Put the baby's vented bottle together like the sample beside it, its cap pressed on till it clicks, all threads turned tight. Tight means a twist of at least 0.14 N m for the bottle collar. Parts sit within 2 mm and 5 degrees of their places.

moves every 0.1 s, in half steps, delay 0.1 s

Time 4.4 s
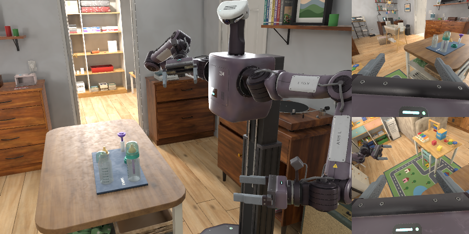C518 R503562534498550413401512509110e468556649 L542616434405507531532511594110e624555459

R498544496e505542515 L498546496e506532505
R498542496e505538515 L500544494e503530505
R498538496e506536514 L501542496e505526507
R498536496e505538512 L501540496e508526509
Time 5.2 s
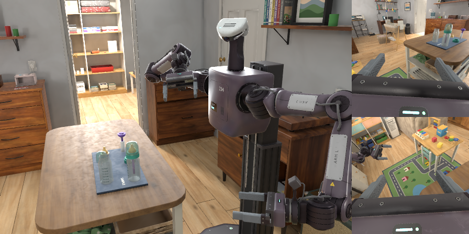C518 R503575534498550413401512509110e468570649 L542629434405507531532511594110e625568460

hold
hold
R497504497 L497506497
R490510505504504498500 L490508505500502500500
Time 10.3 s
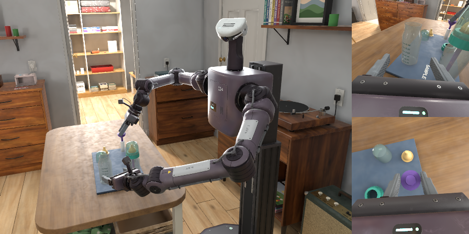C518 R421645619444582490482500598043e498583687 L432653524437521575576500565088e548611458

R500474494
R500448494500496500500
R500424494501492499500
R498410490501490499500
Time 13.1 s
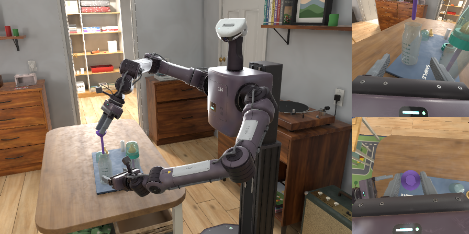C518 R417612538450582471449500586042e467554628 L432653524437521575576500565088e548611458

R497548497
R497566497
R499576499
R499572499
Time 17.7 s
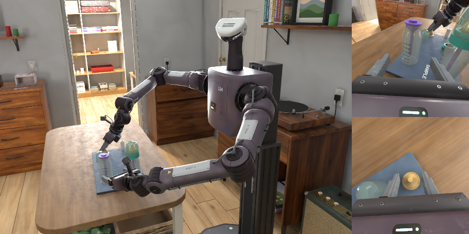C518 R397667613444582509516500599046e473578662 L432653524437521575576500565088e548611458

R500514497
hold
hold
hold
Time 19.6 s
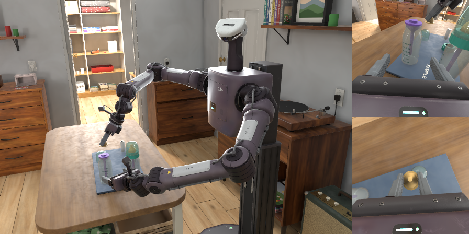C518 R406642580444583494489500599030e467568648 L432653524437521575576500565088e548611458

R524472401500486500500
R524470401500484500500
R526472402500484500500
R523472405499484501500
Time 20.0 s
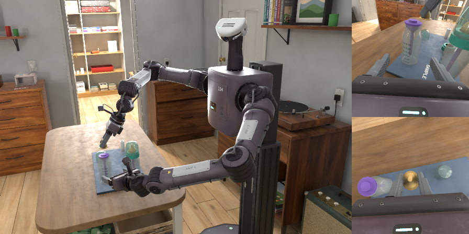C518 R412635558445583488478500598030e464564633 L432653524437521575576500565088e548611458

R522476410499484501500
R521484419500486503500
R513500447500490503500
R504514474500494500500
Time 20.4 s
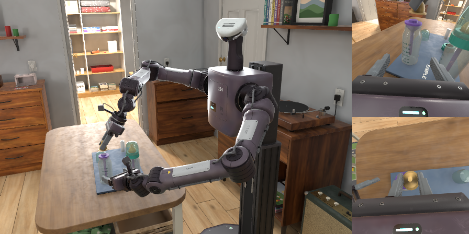C518 R417631539445582481467499594030e464563622 L432653524437521575576500565088e548611458

R500516492
hold
hold
R500502497
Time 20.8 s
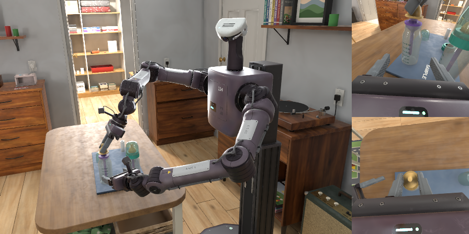C518 R417632539446582481466500594030e464564621 L432653524437521575576500565088e547611458

hold
hold
hold
R499504499
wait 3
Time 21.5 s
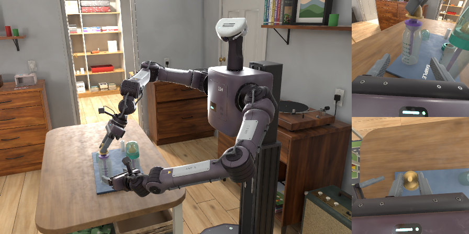C518 R417632539446582480466500594030e464564622 L432653524437521575576500565088e547611458

R496508496
R496516496500500500515
R497518497
R498514496
R498508496
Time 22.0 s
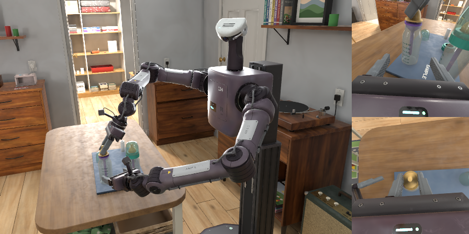C518 R417635539446582480466500594030e464565622 L432653524437521575576500565088e547611458

hold
hold
hold
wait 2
R500492497506494500500
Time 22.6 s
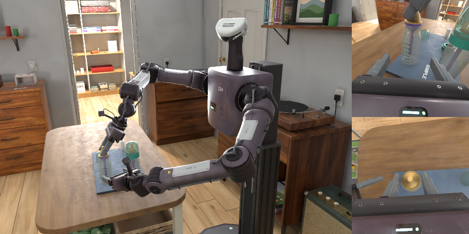C518 R417635539446582480466500594045e464565622 L432653524437521575576500565088e547611458

R500478497513484498500e505476510
R503460500520472496500e508464509
R506454508528460493500e509462511
R511474526533452490500e508470524
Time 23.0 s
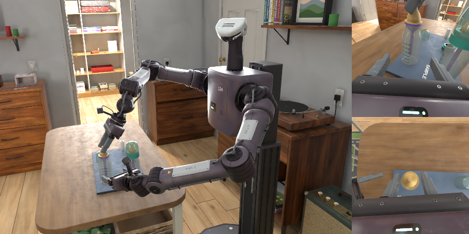C518 R418628539451585482451490587045e465558621 L432653524437521575576500565088e548611458

R517506544536446489528
R522534560533442490500
R525550568530440487500e505494558
R527562572529440486500e508490558
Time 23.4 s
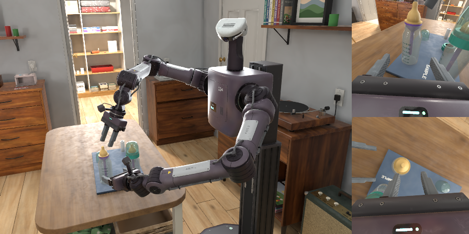C518 R422631551465593487419477554048e466556628 L432653524437521575576500565088e547611458

R530564572526440486500e506498556
R531564570523440486500
R528564571522438485500
R528564573519438482500
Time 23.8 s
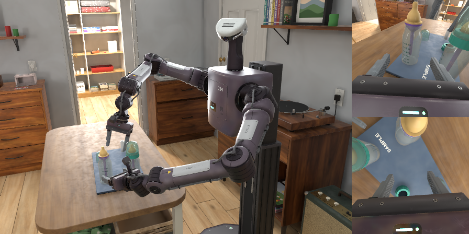C518 R429644567480598492402481507073e467557637 L432653524437521575576500565088e548611458

R527562572516440482500
R525558565513442485500
R522550557510448485500
R517538542508464488500
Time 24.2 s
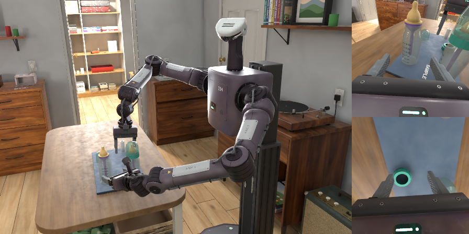C518 R435657583495600498408494462073e468560644 L432653524437521575576500565088e548611458

R510524522504478493500
R503512508501490496500
hold
R499502499
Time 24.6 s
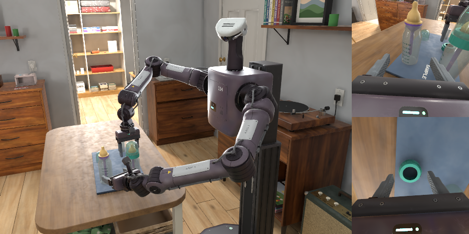C518 R437661588500600499414500449073e468561645 L432653524437521575576500565088e548611458

hold
hold
L493504505
L485506514
L473508530
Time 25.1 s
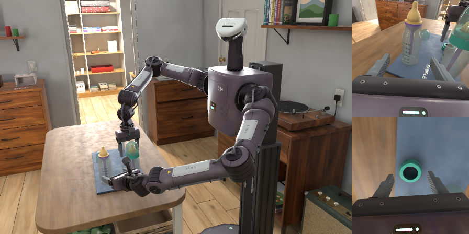C518 R437661588500600500414500449073e468561646 L431653525437521575576500565088e546612459

L461512543
R499512499 L452514554
R499524499 L451514555500498500500
R499534499501500501500 L459512546
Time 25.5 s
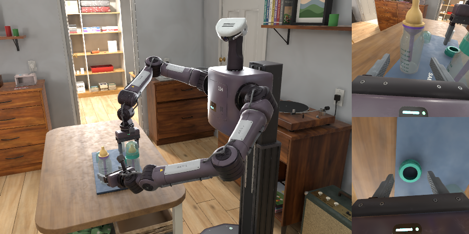C518 R437663588500600499414500449073e468562645 L422655536437521575576500565088e536614468

R499536499501500501479 L469508534500500500460
R500532497 L477504523500500500460
R500524497 L484504515500500500460
R500514497 L492504506500500500464
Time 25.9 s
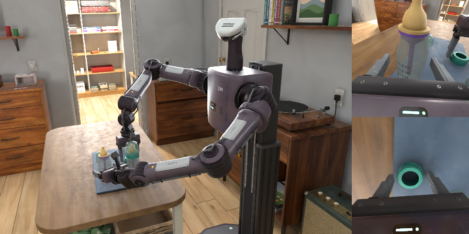C518 R437670588500600500414500449071e466565644 L416656543437521574576500565076e531615474

L497502500
hold
hold
hold
hold
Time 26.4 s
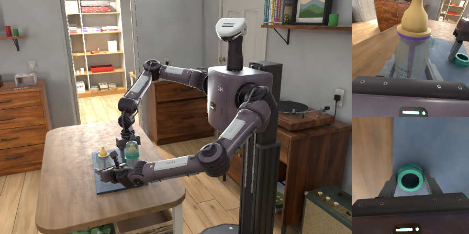C518 R437670588500600500414500449057e466565644 L415656544437521574576500565057e530615474

hold
R499490499
R499474499500496500500
R500450497500492500500
R498428496501490499500
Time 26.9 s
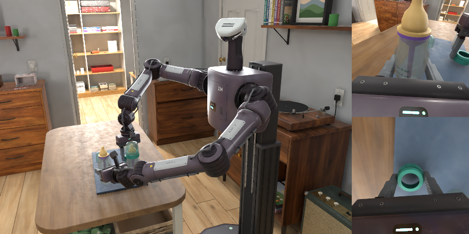C518 R437664588499600500416499446057e468562645 L415656544437521575576500565057e530615474

R495412485501486499500
R491410471500484500500
R483420453501484501500
R475430435503484500500
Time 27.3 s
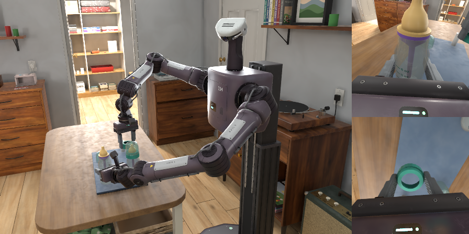C518 R435645583499600500422499437057e469554642 L415656544437521574576500565057e530615474

R471442421501484499500e503458430
R468450415500484500500e507460423
R468454415500486500500e508472422
R471454415500486500500e515472417
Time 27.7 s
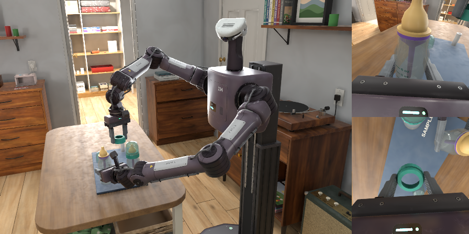C518 R429632565500600500430500428057e470546622 L415656544437521574576500565057e530615474

R468456415500486500500e520478411
R468460413500484500500e527488406
R467478411500482500500e530506398
R468500415499480501500
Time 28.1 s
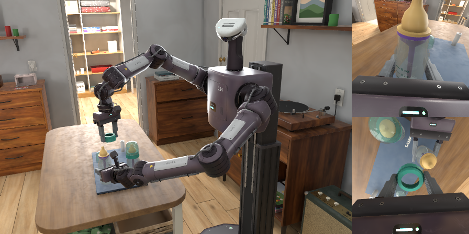C518 R422623546500600500440500420057e476544597 L415656544437521575576500565057e530615474

R478538443499482501500
R489568477500486500500
R493562496500490500500
R496540499
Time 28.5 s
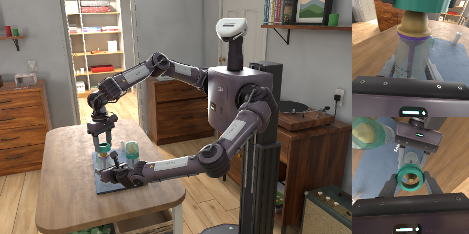C518 R419634539500600500450500414057e476552589 L415656544437521574576500565057e530615474

R498518496500498500500
hold
hold
hold
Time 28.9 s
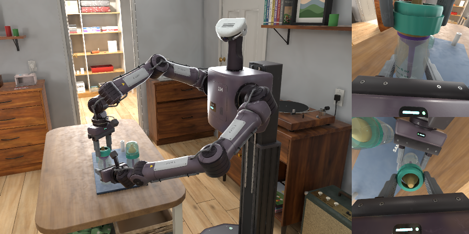C518 R420636539500600500451500413057e476553589 L415656544437521575576500565057e530615474

R493510499
R493516499
R494518498
R496516496
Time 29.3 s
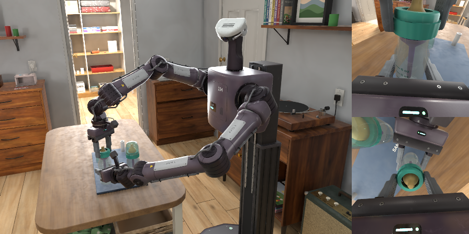C518 R419638539500600500451500413057e475554589 L415656544437521574576500565057e530615474

R498518496
R500518497500504500500
R500516497500528500500
R496508496500558500500
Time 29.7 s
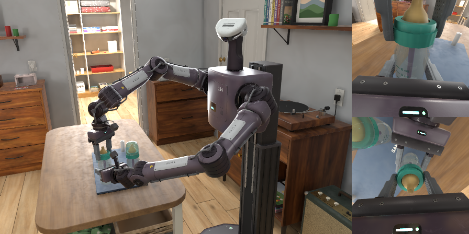C518 R419640539500600500443500418057e475555589 L415656544437521575576501565057e530615474

R496508496500582500500
R496508496500596500500
R494506498500602500500
R494506498500602500500
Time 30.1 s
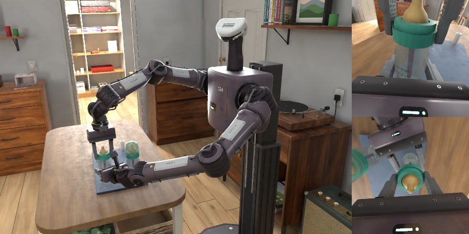C518 R419640539500600500404500473056e474560588 L415656544437521575576500565057e530615474

R494506498501602501500e491506516
R494506498501604501500
R494506498501604501500e493496517
R494506498501602501500
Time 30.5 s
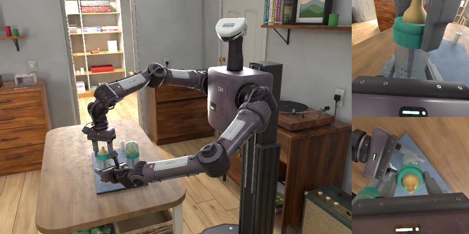C518 R419641539501600500412501548056e473562587 L415656544437521575576500565057e530615474

R494506498501602501500e493496517
R494506498501604501500e494490516
R494506498501604501500e493492517
R496506499501602501500e492496515
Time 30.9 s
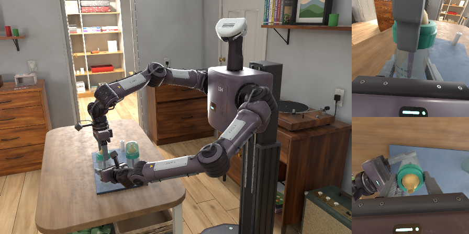C518 R419641539501600500471500596056e473562588 L415656544437521575576500565057e530615474

R496506499501602501500e492498515
R496506499501604501500e492498515
R496506499503604500500e495498512
R496504499501602499500e495496512
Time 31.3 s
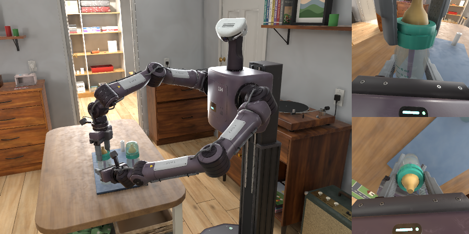C518 R419641540500600500547500588056e473562588 L415656544437521574576500565057e530615474

R497504497500602500500e492496515
R497504497501604501500e493494517
R497504497501602501500e492496515
R497504497500602500500e491498516
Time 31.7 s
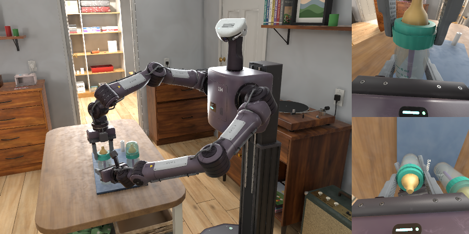C518 R419641540500600500595500530056e473562589 L415656544437521575576501565057e530615474

R497504497500602500500e492496515
R497504497500602500500e492498515
R497504497500602500500e492496515
R496504496500602500500e494492516
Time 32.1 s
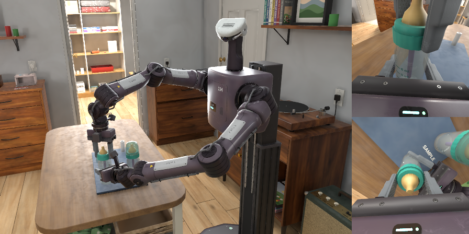C518 R419641540500600499589499454056e473562589 L415656544437521575576501565057e530615474

R496504496500600500500e494492516
R497504497501598501500
R497504497501588501500e492498515
R496504496500570500511
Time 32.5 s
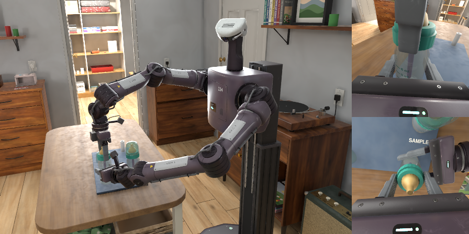C518 R419641540500600499529499404056e473562589 L415656544437521575576501565057e530615474

R497502497500540500500
R497504497
hold
R496502496501500501500
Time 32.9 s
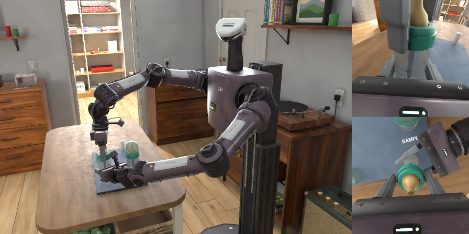C518 R419641540500600499518499402067e472562589 L415656544437521574576500565057e530615474

R497502495
hold
hold
hold
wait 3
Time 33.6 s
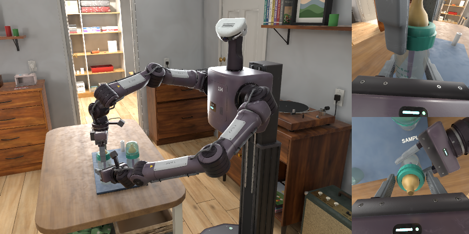C518 R419641540499600500518500402067e472562589 L415656544437521574576500565057e530615474

hold
R496502496501472499500
R496502496501440499500
R497502495501416499500e502476510
R498502496501400499500
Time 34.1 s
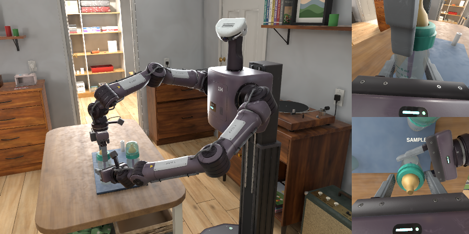C518 R419641539500600500555500417067e474560588 L415656544437521575576500565057e530615474

R497502497500396500500
R496502496500396500500e496488513
R497502497500394500500e494496513
R498502496500394500500e494496513
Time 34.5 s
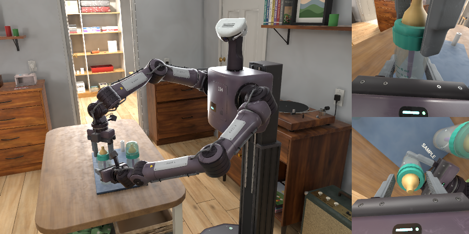C518 R419641539500600500600500493067e474558588 L415656544437521574576500565057e530615474

R497502497500394500500e495494512
R496502496500394500500e495496512
R496502496501394501500e495496512
R497504497501394501500e494496513
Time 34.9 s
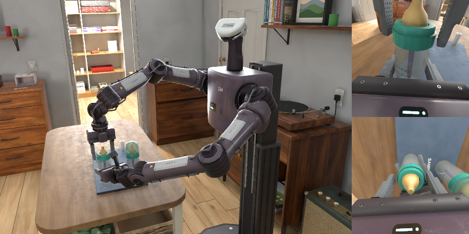C518 R419641539500600500580500559067e474558588 L415656544437521574576500565057e530615474

R498504496500394500500e493494517
R497502497500394500500e492496515
R497502497500394500500e494496513
R498502496500394500500e494496513
